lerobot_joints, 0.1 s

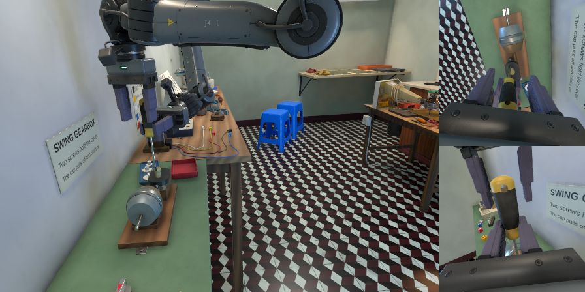R joints 37 18 -133 72 59 14 -124, 293 73 228, 33 94 -5, 94 -34 0, 26. L joints -16 1 -19 117 -20 -102 -72, 306 109 271, 0 0 -100, 94 -33 0, 58. Torso joints 729. Base. Camera 121 704 409, 1 -94 -35, -100 1 -4
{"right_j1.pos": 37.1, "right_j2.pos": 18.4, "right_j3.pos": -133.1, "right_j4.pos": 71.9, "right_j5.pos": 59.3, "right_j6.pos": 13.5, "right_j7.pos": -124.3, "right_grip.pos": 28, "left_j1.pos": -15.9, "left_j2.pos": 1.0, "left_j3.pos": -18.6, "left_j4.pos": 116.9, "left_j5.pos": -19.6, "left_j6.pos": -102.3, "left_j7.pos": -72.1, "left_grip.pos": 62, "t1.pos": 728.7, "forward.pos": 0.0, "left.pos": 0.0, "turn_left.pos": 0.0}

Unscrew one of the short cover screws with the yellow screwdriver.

{"right_j1.pos": 37.2, "right_j2.pos": 18.4, "right_j3.pos": -133.1, "right_j4.pos": 71.9, "right_j5.pos": 59.3, "right_j6.pos": 13.5, "right_j7.pos": -124.3, "right_grip.pos": 0, "left_j1.pos": -15.2, "left_j2.pos": 2.2, "left_j3.pos": -23.2, "left_j4.pos": 115.7, "left_j5.pos": -19.4, "left_j6.pos": -101.6, "left_j7.pos": -67.4, "left_grip.pos": 62, "t1.pos": 728.8, "forward.pos": 0.1, "left.pos": 0.0, "turn_left.pos": 0.0}
